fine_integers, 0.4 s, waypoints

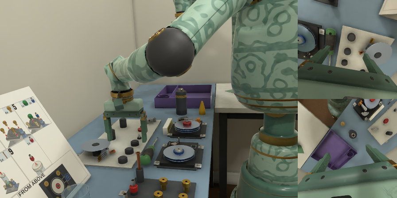R 434 -88 295, -1 2 -100, 15 99 2, 110. L 338 405 64, 0 -1 -100, 90 43 -1, 103. Base. Camera -215 918 380, 64 -73 -25, -76 -64 -7
43384,-8819,29539,-2328,-31193,-370,11000,33763,40509,6396,-16791,-26549,105,10321,0,0,0

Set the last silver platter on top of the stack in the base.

43409,-8829,29514,-2327,-31183,-376,11000,43468,45495,6414,-16790,-26553,-20,10321,0,-9,-3
